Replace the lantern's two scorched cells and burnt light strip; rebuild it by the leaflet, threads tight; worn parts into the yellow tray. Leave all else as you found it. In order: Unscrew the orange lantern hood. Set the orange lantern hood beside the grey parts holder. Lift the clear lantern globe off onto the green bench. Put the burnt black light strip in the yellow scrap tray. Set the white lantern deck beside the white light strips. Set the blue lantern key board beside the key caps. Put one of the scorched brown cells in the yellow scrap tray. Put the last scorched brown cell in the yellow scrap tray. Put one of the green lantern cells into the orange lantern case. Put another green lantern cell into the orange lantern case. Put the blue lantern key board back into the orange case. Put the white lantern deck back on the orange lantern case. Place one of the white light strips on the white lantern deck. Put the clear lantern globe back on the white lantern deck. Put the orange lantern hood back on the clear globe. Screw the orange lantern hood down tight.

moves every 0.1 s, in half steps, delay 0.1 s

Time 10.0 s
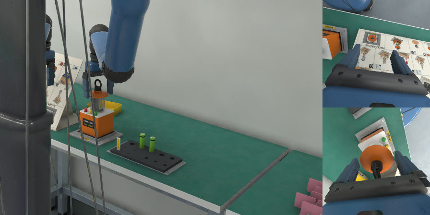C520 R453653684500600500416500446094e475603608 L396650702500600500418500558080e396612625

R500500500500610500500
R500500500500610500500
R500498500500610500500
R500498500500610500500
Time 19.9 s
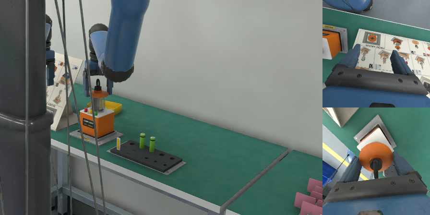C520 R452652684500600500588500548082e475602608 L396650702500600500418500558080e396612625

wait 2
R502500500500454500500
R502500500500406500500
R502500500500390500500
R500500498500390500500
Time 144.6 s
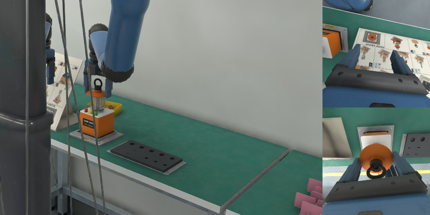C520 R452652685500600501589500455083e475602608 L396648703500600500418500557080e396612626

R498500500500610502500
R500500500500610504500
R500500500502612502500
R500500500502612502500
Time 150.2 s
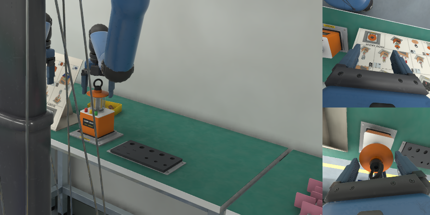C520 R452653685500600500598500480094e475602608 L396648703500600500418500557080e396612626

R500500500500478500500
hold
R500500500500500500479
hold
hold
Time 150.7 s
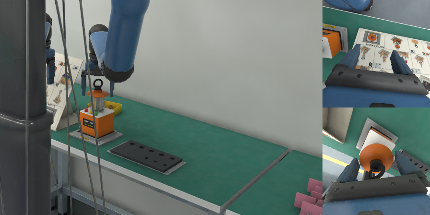C520 R452653685500600501600500508094e475602608 L396648703500600500418500557080e396612626

hold
hold
hold
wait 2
R500498500500546500500
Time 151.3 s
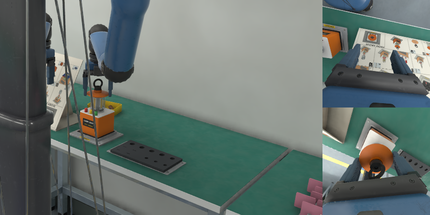C520 R452653685500600501600500508082e475602608 L396648703500600500418500557080e396612626

R500498500500594502500
R500498500500610502500
R498500500500610502500
R498500500500610502500
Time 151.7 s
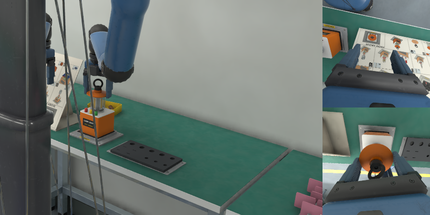C520 R452653685500600501593500464082e475602608 L396648703500600500418500557080e396612626

R500498500500610502500
R500498500502610502500
R500498500502610502500
R498500500502610502500
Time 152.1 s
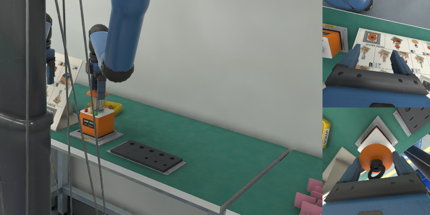C520 R452653685500600500526500403082e475602608 L396648703500600500418500557080e396612626

R500500500502610502500
R500498500502610502500
R500500500500610500500
R500498500500610500500
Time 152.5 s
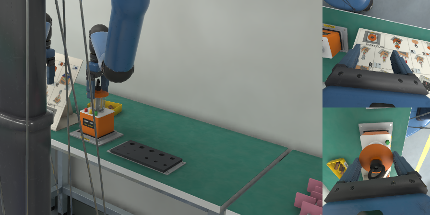C520 R452653685499600501446500416082e475602608 L396648703500600500418500557080e396612626

R500498500500610500500
R500498500500610502500
R500500500500610502500
R500500500500610502500
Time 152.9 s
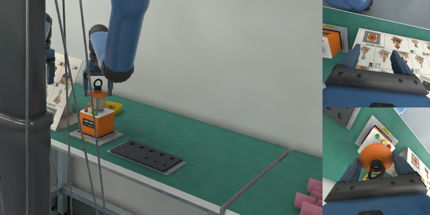C520 R452653685500600501403500474082e475602608 L396648703500600500418500557080e396612626

R500500500502610502500
R500498500502612502500
R500498500502610502500
R500500500502610502500
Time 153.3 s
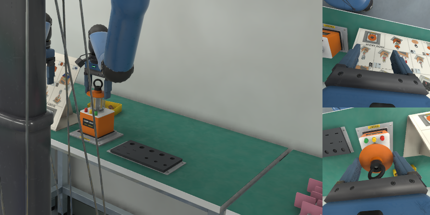C520 R452653685501600501416500554082e475602608 L396648703500600500418500557080e396612626

R500500500502610502500
R500500500502610502500
R500500500502610502500
R500500500502612502500
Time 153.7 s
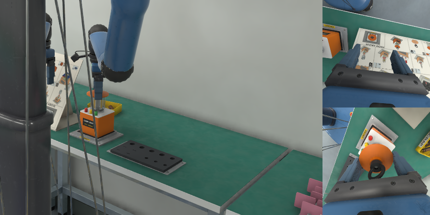C520 R452653685501600500494500600082e475602608 L396648703500600500418500557080e396612626

R500500500502612502500
R500498500502610500500
R500498500500602500512
R500498500500564500500
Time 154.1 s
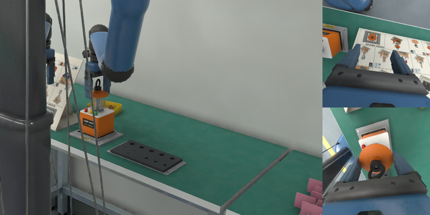C520 R452653685500600501571500571082e475602608 L396648703500600500418500557080e396612626

hold
R500500498
R500500498500492500500
R500500500500454500500
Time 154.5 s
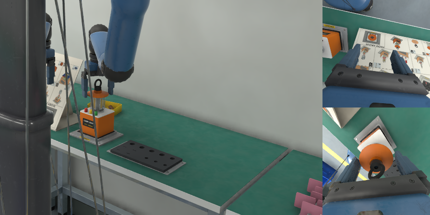C520 R452653685500600501588500548094e475602608 L396648703500600500418500557080e396612626

R500500500500412498500
R500500500500394498500
R500500500500390500500
R500500500500390500500
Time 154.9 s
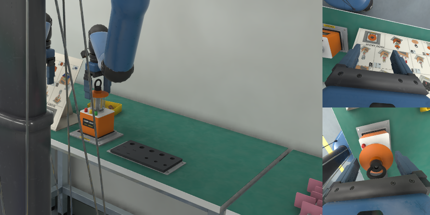C520 R452653685500600501550499587094e475602608 L396648703500600500418500557080e396612626

R500500498500390498500
R500498498500390498500
R500498500500390500500
R500500500500390500500
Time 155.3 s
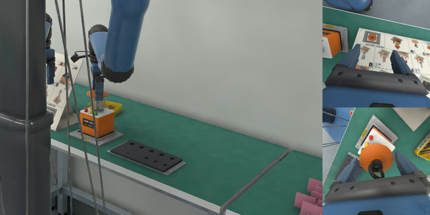C520 R452653685500600501469499595094e475602608 L396648703500600500418500557080e396612626

R500500500500390498500
R500500500500390498500
R500500500500390500500
R500500500500390500500
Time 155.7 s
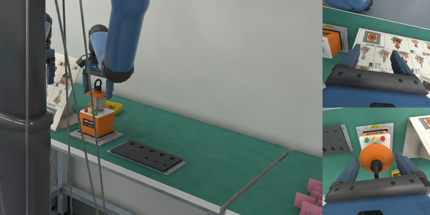C520 R452653685500600501408499540094e475602608 L396648703500600500418500557080e396612626

R500498500500390498500
R500498500500390498500
R500500500500388498500
R500500500500388498500
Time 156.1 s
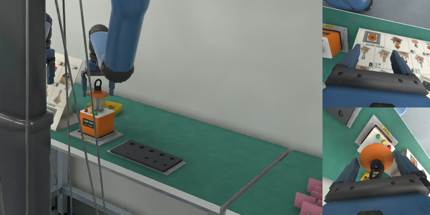C520 R452653685500600501409500459094e475602608 L396648703500600500418500557080e396612626

R500500498500390500500
R500500498500390500500
R500500500500390498500
R500498500500390498500
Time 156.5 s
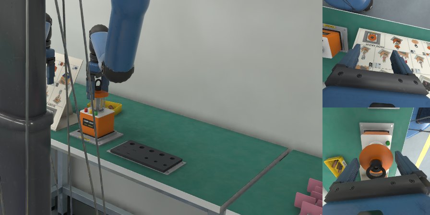C520 R452653685499600501470501405094e475602608 L396648703500600500418500557080e396612626

R500498500500390498500
R500500500500390500500
R498500500500390500500
R500500500502390498500
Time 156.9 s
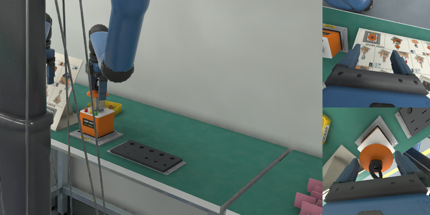C520 R452653685500600501541501409094e475602608 L396648703500600500418500557080e396612626

R500500500502390498500
R500500498500390498500
R500498498500398500500
R500498500500436500500
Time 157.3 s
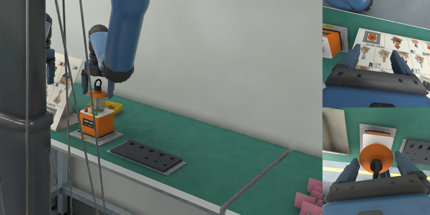C520 R452653685500600501598500480094e475602608 L396648703500600500418500557080e396612626

hold
R500500500
R500500500500500500479
hold
hold
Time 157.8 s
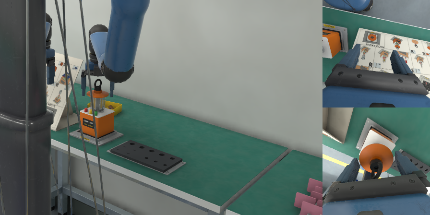C520 R452653685500600501600500508094e475602608 L396648703500600500418500557080e396612626

hold
hold
hold
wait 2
R500500500500548500500
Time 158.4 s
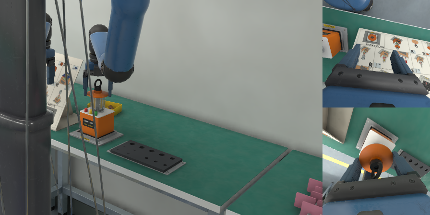C520 R452653685500600501600500509081e475602608 L396648703500600500418500557080e396612626

R500500500500594502500
R500500500500608502500
R500500500500608502500
R500500500500610502500
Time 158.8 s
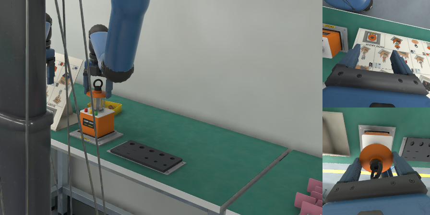C520 R452653685500600501589500455081e475602608 L396648703500600500418500557080e396612626

R500500500500610502500
R500500500500610502500
R500500500502610502500
R500500500502610502500
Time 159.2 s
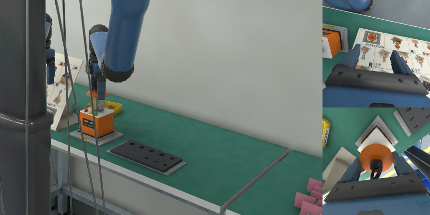C520 R452653685500600500526501404081e475602608 L396648703500600500418500557080e396612626

R500500500500612502500
R500500500500612500500
R500500500500610500500
R500500500500610502500
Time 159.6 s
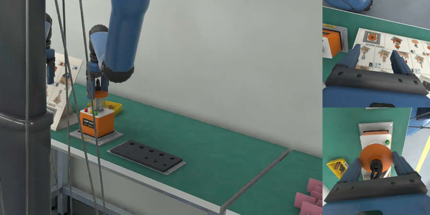C520 R452653685500600501445501416081e475602608 L396648703500600500418500557080e396612626

R500500500500610502500
R500500500500610502500
R500500500500610502500
R500500500500610502500
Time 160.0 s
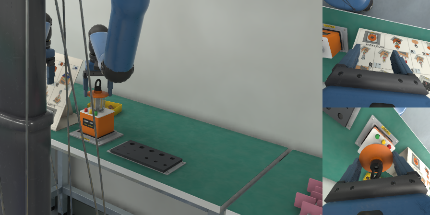C520 R452653685500600501403500474081e475602608 L396648703500600500418500557080e396612626

R500500500500610502500
R500500500502610502500
R500500500502610502500
R500500500502610502500
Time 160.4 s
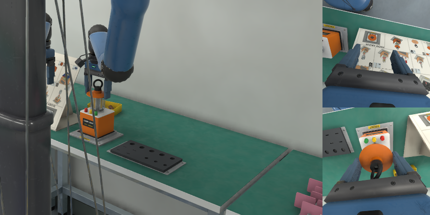C520 R452653685501600501416500554081e475602608 L396648703500600500418500557080e396612626

R500500500502610502500
R500500500502610502500
R500500500504610502500
R500500500502612500500
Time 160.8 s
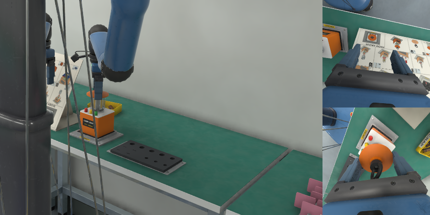C520 R452653685500600500494500600081e475602608 L396648703500600500418500557080e396612626

R500500500502612500500
R500500500502610500500
R500500500502602500513
R500500500500564500500
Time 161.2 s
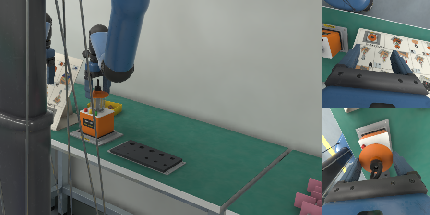C520 R452653685500600501571500571081e475602608 L396648703500600500418500557080e396612626

hold
hold
R500500500502492498500
R500500498502454498500
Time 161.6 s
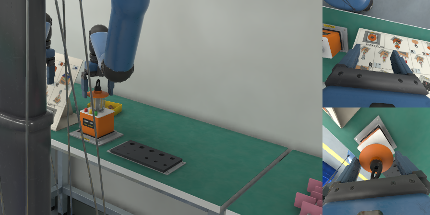C520 R452653685500600500588500548094e475602608 L396648703500600500418500557080e396612626

R500498498500414500500
R500498500500398500500
R500500500500394498500
R500500500500394498500
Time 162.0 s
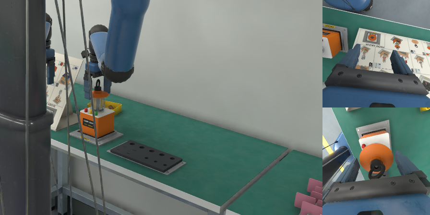C520 R452653685500600501551499586094e475602608 L396648703500600500418500557080e396612626

R500500500500394498500
R500500500500394498500
R500500500500392500500
R500500500500392500500
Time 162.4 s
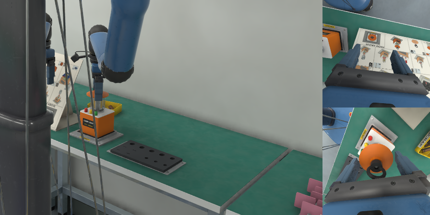C520 R452653685500600502473499596094e475603608 L396648703500600500418500557080e396612626

R500500500500394498500
R500498498500394498500
R500498500500394498500
R500500500500394498500
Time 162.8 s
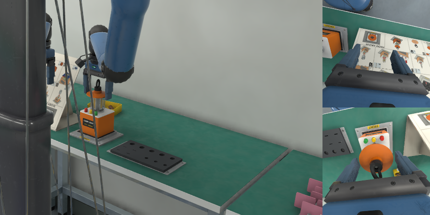C520 R452653685500600502411499546094e475603608 L396648703500600500418500557080e396612626

R500500500500394498500
R500500500500394500500
R500500500500394500500
R500500500500394498500
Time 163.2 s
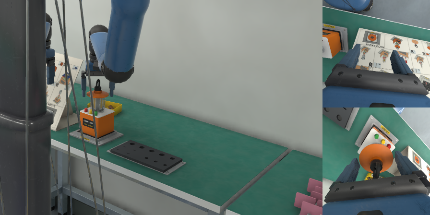C520 R452653685499600501405500468094e475603608 L396648703500600500418500557080e396612626

R500498498500394498500
R500498498500394498500
R500500500500400498500
R500500500500438500500
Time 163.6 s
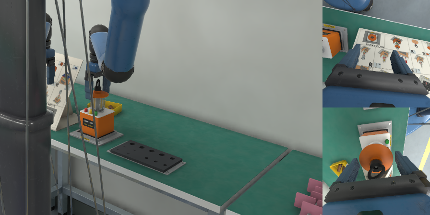C520 R452653685499600501458501409094e475603608 L396648703500600500418500557080e396612626

hold
R500500500500498500500
R500500500500500500479
hold
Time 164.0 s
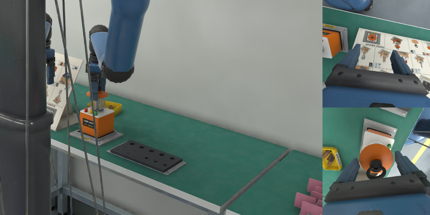C520 R452653685499600501484501401094e475602608 L396648703500600500418500557080e396612626

hold
hold
hold
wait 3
R500500500500542500500
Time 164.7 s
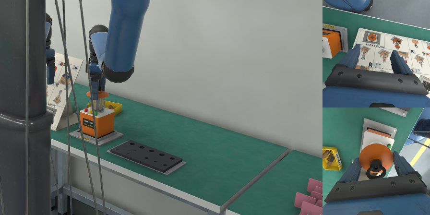C520 R452653685499600501484501401083e475602608 L396648703500600500418500557080e396612626

R500500500500586500500
R500500500500600500500
R500500500500600502500
R500500500500600502500
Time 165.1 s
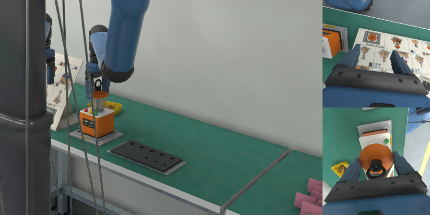C520 R452653685500600501446501416083e475602608 L396648703500600500418500557080e396612626

R500500500500602502500
R500500500500602502500
R500500500500596502500
R500500500500576502500
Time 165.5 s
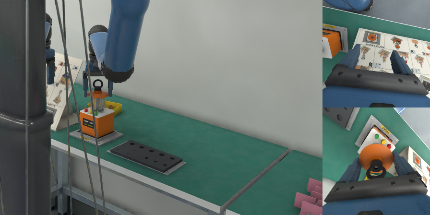C520 R452653685500600501401501487083e475602608 L396648703500600500418500557080e396612626

R500500500500556502500
R500500500500546502500
R500500500502544502500
R500500500502544502500
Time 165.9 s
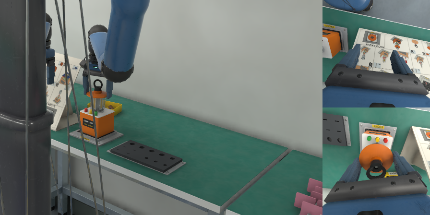C520 R452653685501600501406500534083e475602608 L396648703500600500418500557080e396612626

R500500500502544502500
R500500500502544502500
R500500500502544504500
R500500500502544504500
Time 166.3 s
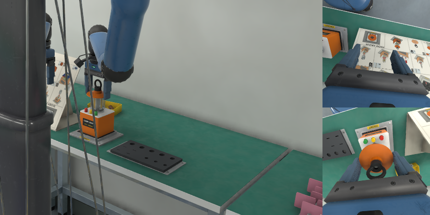C520 R452653685501600501420500560083e475602608 L396648703500600500418500557080e396612626

R500500500502546502500
R498500500502546502500
R498500500502546502500
R500500500502546502500
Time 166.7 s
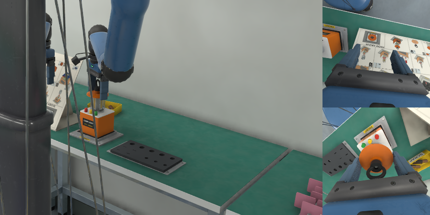C520 R452653685501600500447500585083e475602608 L396648703500600500418500557080e396612626

R500500500502546502500
R500500500502546502500
R500500500502546500500
R500500500502546500500
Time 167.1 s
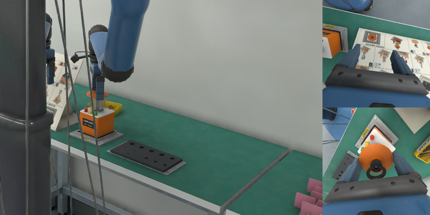C520 R452653685500600500477500597083e475602608 L396648703500600500418500557080e396612626

R500500500502544500500
R500500500502536500500
R500500500504524500500
R500500500504518500500
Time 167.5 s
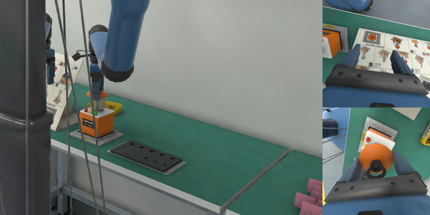C520 R452653685500600500504500600083e475602608 L396648703500600500418500557080e396612626

R500500500502518500500
R500500500502520500500
R500500500502520500500
R500500500502518500500
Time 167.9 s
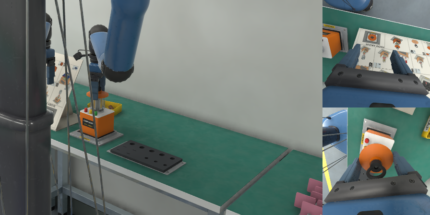C520 R452653685500600500516500599083e475602608 L396648703500600500418500557080e396612626

R500500500502518500500
R500500500502518500500
R500500500502518500500
R500500500502520500500
